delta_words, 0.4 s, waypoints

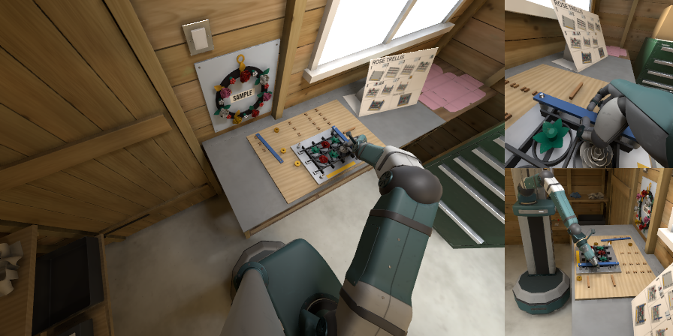R 502 735 532, -24 84 49, 89 -2 46, 7, tips 18 31 107, 19 61 109, 7 44 63. Base. Head 63 63. Camera 1585, 0 89 46, 100 0 0

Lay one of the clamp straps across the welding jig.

R near 1 tipaway 0 close 2t500499500i500500500m500500500
